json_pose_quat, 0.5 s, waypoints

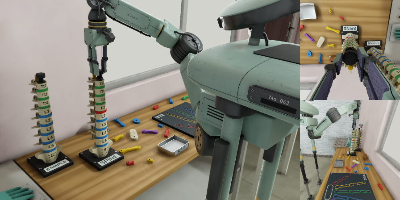R 684 121 396, 0 0 -100, -6 100 0, 30. Base. Camera -213 674 720, 68 -62 -39, -66 -75 3
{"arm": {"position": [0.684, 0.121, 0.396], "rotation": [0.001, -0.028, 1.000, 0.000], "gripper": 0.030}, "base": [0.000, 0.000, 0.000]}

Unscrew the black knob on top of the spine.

{"arm": {"position": [0.684, 0.121, 0.398], "rotation": [0.003, -0.425, 0.905, -0.001], "gripper": 0.019}}
